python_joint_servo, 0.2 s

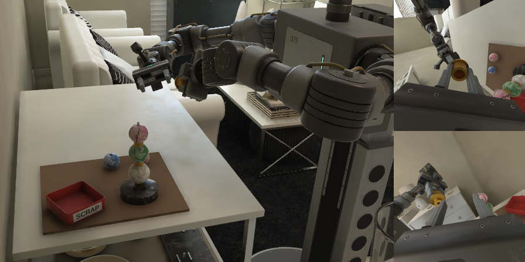R joints 64 55 -75 114 -2 21 -86, 530 -107 1076, 21 97 7, 93 -18 -33, 62. L joints 100 36 -90 118 -28 10 162, 474 -21 1105, 3 -89 -46, 38 43 -82, 33. Torso joints 682. Base. Camera 852 989 1483, -34 -83 -43, -93 36 4
right.servo_j([1.125, 0.960, -1.302, 1.988, -0.035, 0.366, -1.501])
right.gripper.move(0.062)
left.servo_j([1.743, 0.629, -1.569, 2.057, -0.481, 0.179, 2.835])
left.gripper.move(0.033)
torso.move(0.682)
base.move(0.000, 0.000, 0.000)

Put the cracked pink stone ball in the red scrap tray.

right.servo_j([1.325, 0.913, -1.356, 1.999, -0.314, 0.176, -1.432])
left.servo_j([1.966, 0.550, -1.624, 2.004, -0.713, 0.326, 2.924])
left.gripper.move(0.023)
